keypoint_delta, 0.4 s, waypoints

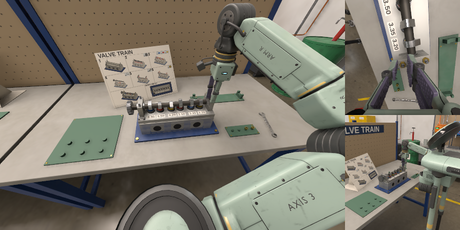R 167 283 393, 0 100 0, 6 0 100, 20. Base. Head -7 45. Camera 459, 0 70 71, 100 0 0

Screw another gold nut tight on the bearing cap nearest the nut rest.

R502500498534500516465500485 B500500500 E500500
